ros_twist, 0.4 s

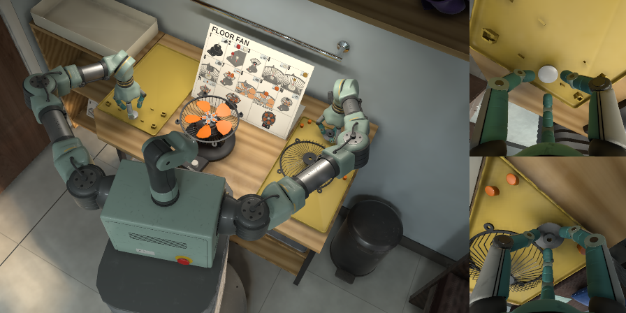R 584 -453 824, 0 0 -100, -18 -98 0, 37, tips 0 -23 147, 26 14 147, -23 13 147. L 530 297 830, 0 0 -100, 76 -65 0, 47, tips 0 32 146, 27 -16 146, -27 -16 147. Base. Camera -461 -213 2167, 54 6 -84, 18 -98 5

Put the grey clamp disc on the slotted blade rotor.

right_twist: {linear: {x: -0.113, y: 0.156, z: 0.111}, angular: {x: 0.00, y: 0.00, z: 0.00}}
right_gripper: {position: 0.021}
right_thumb: {thumb_x: 0.000, thumb_y: 0.000, thumb_z: 0.000}
right_index: {index_x: 0.000, index_y: 0.000, index_z: 0.000}
right_middle: {middle_x: 0.000, middle_y: 0.000, middle_z: 0.000}
left_twist: {linear: {x: 0.000, y: 0.000, z: 0.000}, angular: {x: 0.00, y: 0.00, z: 0.00}}
left_gripper: {position: 0.048}
left_thumb: {thumb_x: 0.000, thumb_y: 0.000, thumb_z: 0.000}
left_index: {index_x: 0.000, index_y: 0.000, index_z: 0.000}
left_middle: {middle_x: 0.000, middle_y: 0.000, middle_z: 0.000}
cmd_vel: {linear: {x: 0.000, y: 0.000}, angular: {z: 0.000}}
